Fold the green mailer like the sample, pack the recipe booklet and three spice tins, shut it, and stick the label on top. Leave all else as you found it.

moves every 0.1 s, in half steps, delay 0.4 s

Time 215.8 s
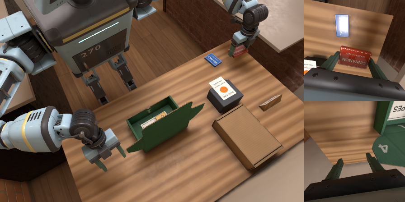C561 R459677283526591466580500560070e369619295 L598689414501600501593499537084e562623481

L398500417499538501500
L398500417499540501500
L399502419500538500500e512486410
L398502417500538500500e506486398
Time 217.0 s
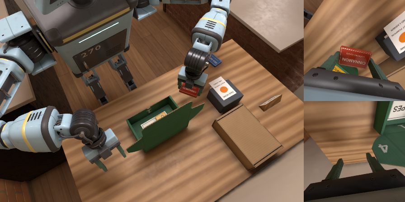C561 R459677283526591466580500560070e369620295 L532690359501600501587500451084e564617426

R500500500 L401504417499538501500e430508401
L411510425499534499500
L424526439499528499500
L452552460499518501500
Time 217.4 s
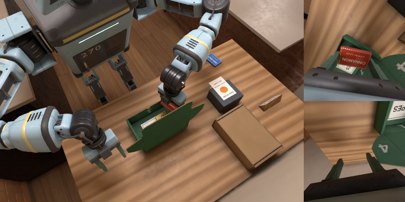C561 R459677283525591467580500560070e369620295 L509690341500600501569501428084e553618401

L479576481499510501500
L496580496e485542490
L500572500e490534495
L501556501
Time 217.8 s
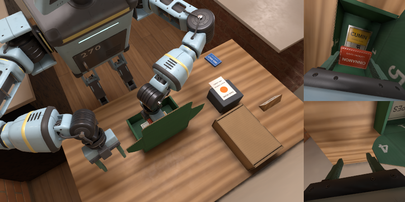C561 R459677283526591467580499560070e369620295 L493696327500600501553501415084e539623386

L500542503
L501520499
hold
hold
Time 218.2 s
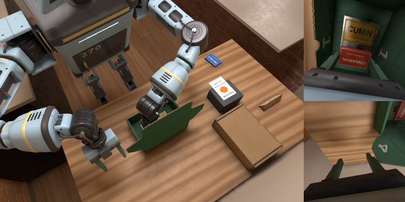C561 R459677283526591467580500560070e369620295 L492712327500600500551500414084e536632384

hold
L501500501500500500515
hold
hold
hold
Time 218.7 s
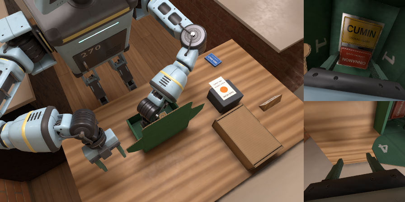C561 R459677283526591467580499560070e369619295 L492715327500600500551500414084e536633384

L500488500
L500468500
L500438500
L500410500e510446505
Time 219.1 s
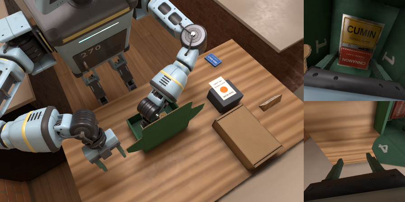C561 R459677283526591467580499560070e369620295 L492714327500600500551500414099e536633384

L512404513e522440515
L533424538500498500500e541448538
L556456566
L576478585501498501500
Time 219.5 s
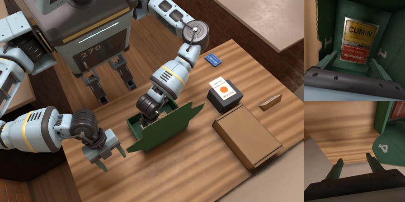C561 R459677283526591467580499560070e369619295 L492702327500600500551500414099e538626385

L587502599503496500503
L589502601e570492610
L587500602500498500500e560490617
L587500602501498501500e550496623
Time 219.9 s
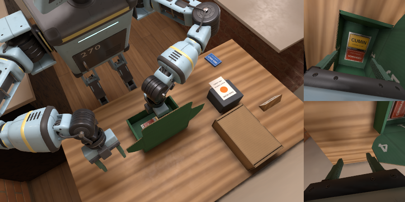C561 R459677283526591467580499560070e369619295 L503691340500600500552500415099e550618398

L589502601503496500500e541502632
L589502601e529504637
L587502602500498500504e515508639
L589502601500498500500e502510637
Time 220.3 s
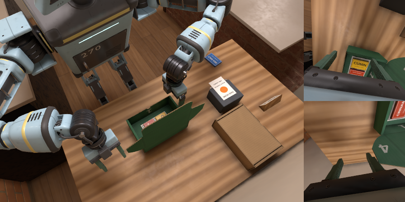C561 R459677283526591467580499560070e369620295 L523691362500600499554500416102e564617425

L589502601501496499504
L589502601501496499500
L589500601
L589502601500496500500
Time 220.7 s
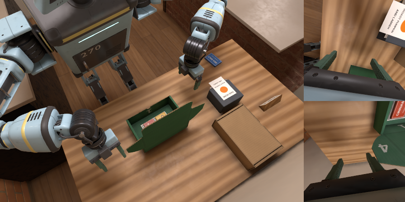C561 R459677283526591467580499560070e369619295 L542691384500600499556500417106e568619455

L590502599
L589502601501498499500
L579510590501498499503
L561524571501498499500
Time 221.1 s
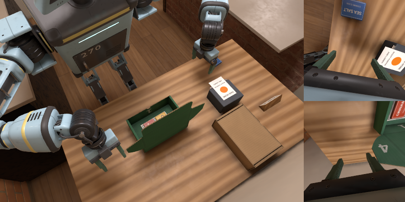C561 R459677283526591467580499560070e369620295 L561692407500600499558500419107e561623483

L542536545e484510521
L518544519e494510503
L504536504
L500516497
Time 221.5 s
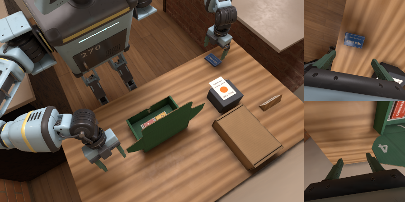C561 R459677283526591466580499560070e369620295 L578694426500600500559500419110e552626498

hold
hold
hold
L497524500
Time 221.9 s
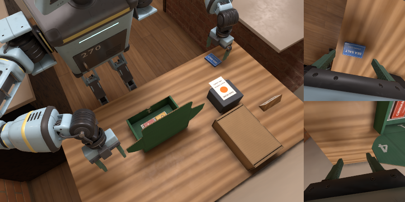C561 R459677283526591467580500560070e369620295 L580701429500600500559500420110e552627498

L497550500
L497558500
L499552499
L499544499
L500536500
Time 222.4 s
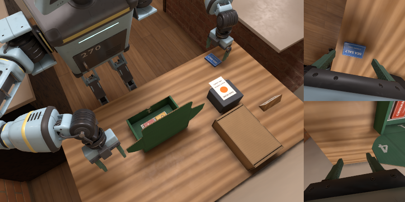C561 R459677283526591466580499560070e369620295 L580705429500600500559500420110e553627497

L500522503
L500506500
hold
L500500500500500500471
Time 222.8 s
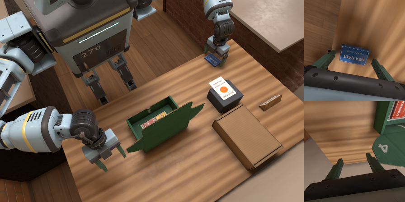C561 R459677283526591467580500560070e369620295 L580716428500600500559500420110e556627493

L500500500
hold
hold
L500500500500500500494
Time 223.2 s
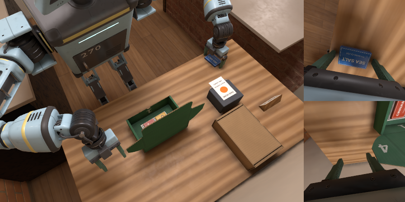C561 R459677283526591466580500560070e369620295 L579717428500600500559500420109e556627493

hold
L500496500
L500480500
L500462500
L500438500
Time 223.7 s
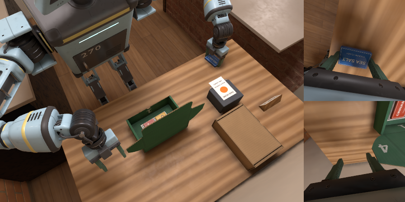C561 R459677283526591467580500560070e369620295 L579717428500600500559500419084e556627493

L501422499
L500424497
L500436500
L500464500
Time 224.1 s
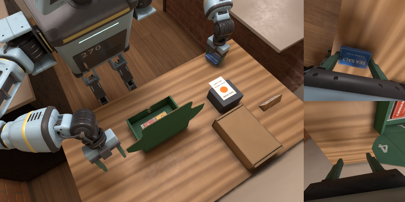C561 R459677283526591467580500560070e369620295 L580709429500600500559500419084e554627496

L500488500
hold
hold
L485480481
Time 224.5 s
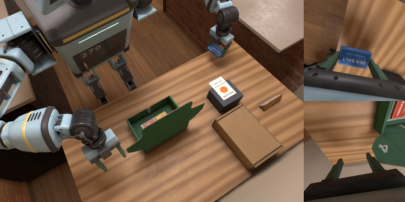C561 R459677283526591467580499560070e369620295 L579696429500600500559500420084e552627499

L466462458
L444466434
L428482414
L420494402499504501500e547482418
L416500398e546476400
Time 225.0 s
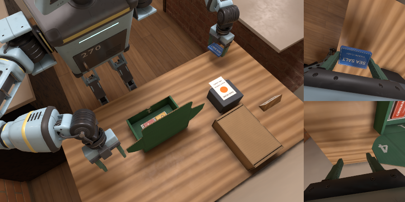C561 R460677283526591466580500560070e369620295 L577693426500600500559500420084e553626497

L413500398500504500500e542470387
L413500398
L414500397499502501500
L414502397500504503500
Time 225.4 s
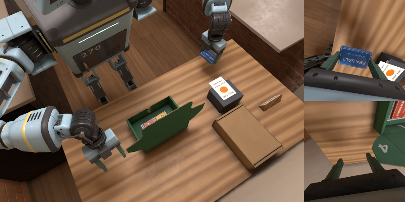C561 R459677283526591466580500560070e369619295 L562689407500600500558500419084e562622480

L414502397e500488363
L414502397500504500500e488488364
L414500397e475492365
L414500397e463498370
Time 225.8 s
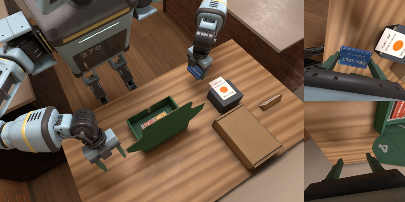C561 R459677283526591466580500560070e369620295 L541690381500600501556500417084e568618451

L416502398499504501500e452504375
L414500397e443504383
L416504401499504499500e434506392
L421508404499504499500e430512401
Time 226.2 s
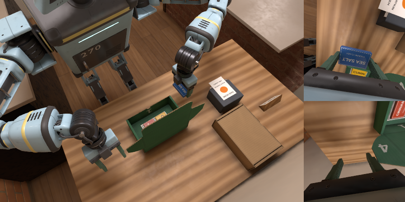C561 R459677283525591467580500560070e369620295 L524690361500600501554501416084e563617420

L443534430e443528427
L469562461e465540459
L489570483e481540480
L499570499e490538493
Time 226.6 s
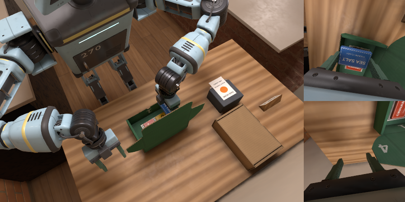C561 R459677283526591466580500560070e369619295 L504691336500600501552500414084e548618396

L501560501e496534498
L501542499e496522498
L501526501
hold
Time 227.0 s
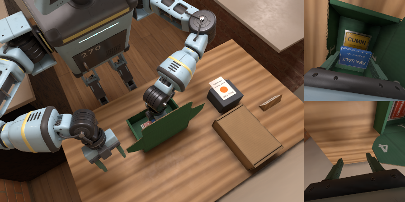C561 R459677283526591467580500560070e369620295 L499703331500600501552501414084e543627389

hold
hold
L501502501500500500515
hold
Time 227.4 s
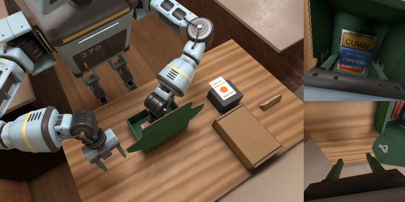C561 R459677283526591467580500560070e369620295 L499711331500600500552500414084e542630389

hold
L500500500
L500486500
L500464500
L500436500
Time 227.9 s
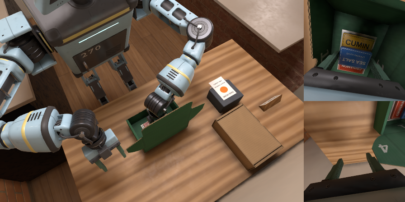C561 R459677283526591467580499560070e369620295 L499711331500600500552500414099e542630389

L503412500499498501500
L515412508497488503485e523446525
L533430521493470504500
L551452531488456505466
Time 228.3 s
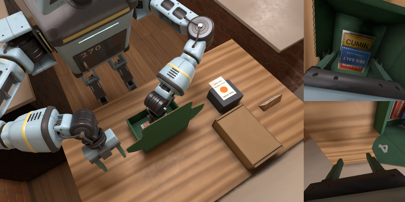C561 R459677283526591467580499560070e369620295 L499706331500600500552500414099e543626390

L564466536484446507500
L569472539484440507475
L569474542486440508500
L569474542484440509476e542486595
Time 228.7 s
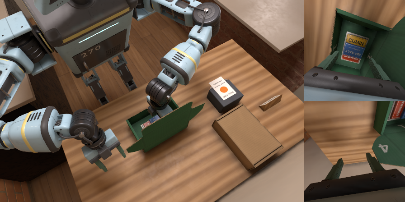C561 R459677283526591467580499560070e369620295 L504689334499600495564497423078e551617399

L571474541483440508500e534490592
L571474541484440507478e528496592
L571474541486440508500
L570476525484446507487
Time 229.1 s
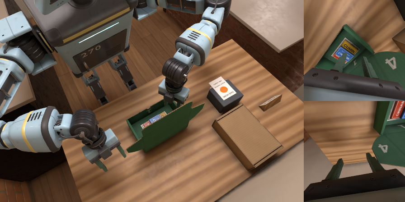C561 R459677283526591467580499560070e369620295 L519683343498598482591494459039e562615419

L565486502487452504500
L562494472489458500500
L561500443489462497500e497502473
L553504434489470497500e493498457
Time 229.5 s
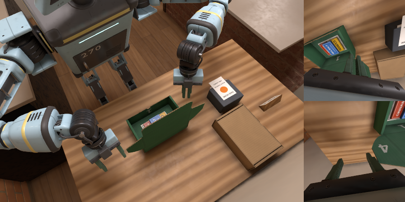C561 R459677283526591466580499560070e369620295 L537676352504595468600498508000e567615438

L540504443492478497500
L525504465496486498500
L510500485
hold
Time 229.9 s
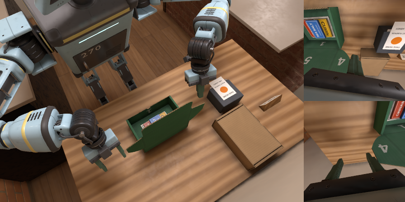C561 R459677283526591466580500560070e369620295 L548676344514592463594500534000e566615435

hold
hold
R508500506 L492500491
R515500510500502500500 L485500484
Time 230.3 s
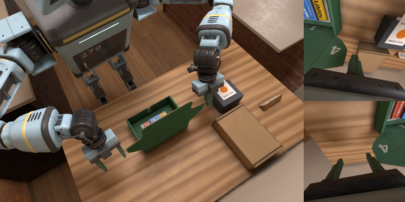C561 R459677283526591466580500560070e369620295 L553676338517591462591500542000e566616431

R514502515 L483500488
R507502516 L483500499
R502502523 L480500511
R499502528 L474500516
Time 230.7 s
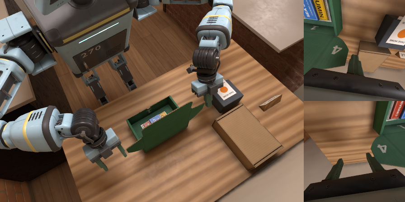C561 R461677284526591466580499559070e371620295 L551676336518591462591500542000e565616429

R499502534500494500500 L468500519499506501500
R503502538500488500500 L461500517499512501500
R508502541500482500500 L457500516500520500500
R514504539500474503500 L456502514500526500500
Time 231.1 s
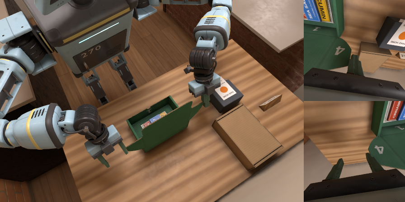C561 R460677287525591466581499558068e371620295 L549676338518591462590500543000e566616431

R523504536500464503500e508494500 L454502510500536500500e503496506
R530500532499456499500e507494499 L455500504500544500500e498492507
R542494521495448491500 L461494490490552501500
R549490512491442484500 L465490480480558502500
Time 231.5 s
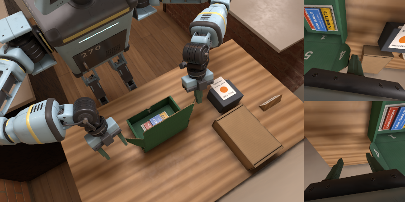C561 R461677295529591469573500568069e371620295 L541676342513590459595500530000e566616433

R551492510491438476500 L468492481473560503500
R548496513491438470500e473520503 L469494485470562506500
R543498514494442470500e477518502 L478492488473558509500
R541500514498446472496e490520501 L491486487477552511500
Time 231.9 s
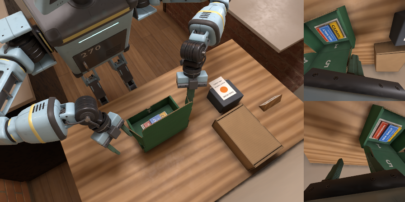C561 R470676300544587480542500591070e371621295 L532675340496587452600501493000e567617436

R542502513501452472500e500524500 L498488489483550508500
R542500510502456473500e508530500 L499492493490548504500
R542500507504458475486e518552502 L496498498499548501500
R541500506507458475500e527580505 L496500498500550500500
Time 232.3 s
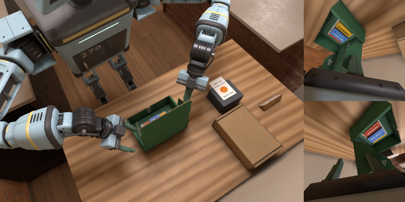C561 R480675304568573504495499600066e367625295 L528673337465575444585500448000e568623442

R538502506508456476478e538596511 L496502498500550500500
R532502511508464479500e536580513 L496502498499536501500
R522502518506476483471 L499500499499516501500
R512504516503488489500 L499500501
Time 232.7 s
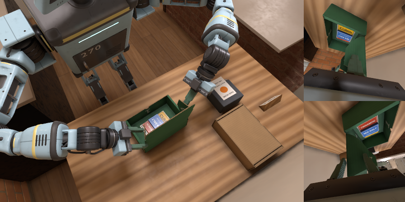C561 R488675305575561526467499595052e371636296 L528672337448573456564500423000e567627437

R507502507502496496492
R501502504496500498500
R498502507490500495495
R497502508490500495500
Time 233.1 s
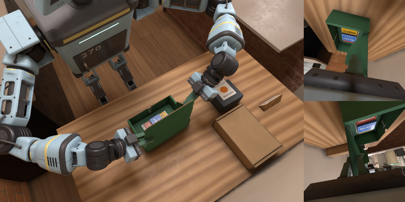C561 R493676307575549544450500586008e376648298 L527672337441573465551500414000e566629432

hold
hold
R498502510492500497500 L490502504500502500500
R495504515482500492500 L483504511500504500500
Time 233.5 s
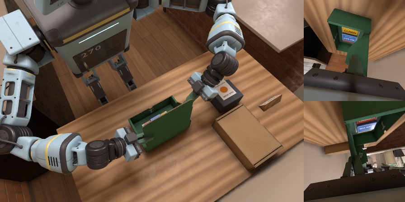C561 R493676308576549542449505586007e375649298 L527672337441573465551500414000e566629432

R489508521472500488500 L481512518500504500500
R488510525467502485500 L482520525
R486514526464502482500 L483528529
R485518528460500480500 L483534529
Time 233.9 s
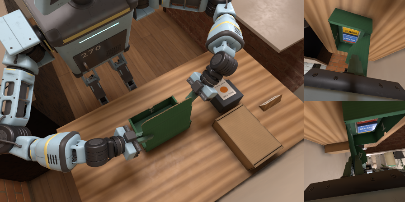C561 R492676309578549539450512586006e373649298 L526673338441573466550500413000e566629433

R485524528458500479500 L485538528
R483528529458500479500 L486540524
R484530526458500479500 L488542519
R486532524460500480500 L492538518501500499500
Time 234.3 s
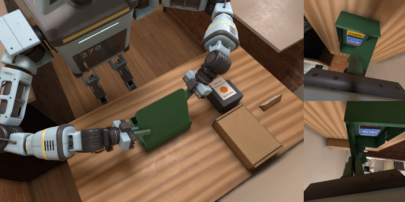C561 R489677315585546526454541579007e366649299 L522678343440573466549500413000e567631437

R488530519467500485500 L515504516504500493500
R490526515473500489500 L539464515506500486500
R494520511482500492500 L542442510506500480500
R496516507489500497500 L525440504506500478500e502450493
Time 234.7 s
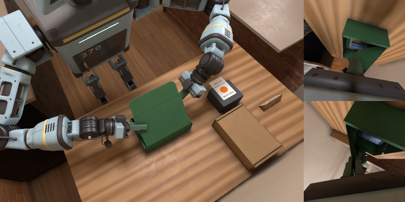C561 R486682320593536513464571561007e359657304 L520687348441573467549500413000e567634441

L482448487502498473500
R499506501 L437462471497498470500
R499506501 L416468463494498470500
L414468463494498473500
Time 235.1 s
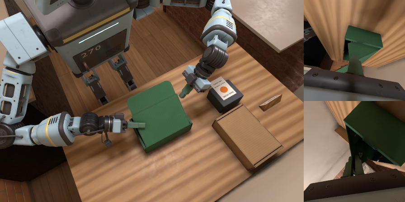C561 R485685323595529507471582549006e356666310 L527677351451582470549498413000e568627442

L410472471495498480500e476454421
L406480478496500487500
L401486485499500493500
L400490492
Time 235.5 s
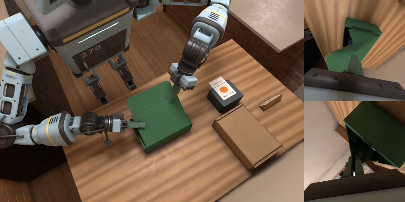C561 R485685323595529507471582549006e356666310 L511669344471590467549484414000e565618429

L408492495
L424494497
L452504507
L477516516e495500491
